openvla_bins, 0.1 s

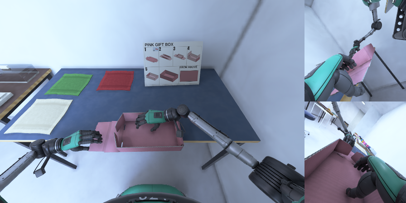R -37 139 603, -43 59 68, -90 -31 -30, 65, tips 15 7 124, 21 87 125, 4 87 125, -13 88 121, -28 90 109. L -280 214 567, 72 32 62, -65 62 44, 66, tips 15 -6 125, 21 -87 125, 4 -87 125, -13 -87 122, -27 -90 109. Base. Head 0 44. Camera 576, 0 -67 -74

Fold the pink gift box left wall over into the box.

128 128 128 128 128 128 195 128 128 128 128 128 128 128 128 128 128 128 128 128 128 128 129 123 123 128 128 128 176 128 128 128 128 128 128 128 128 128 128 128 128 128 128 128 128 128 128 128 128
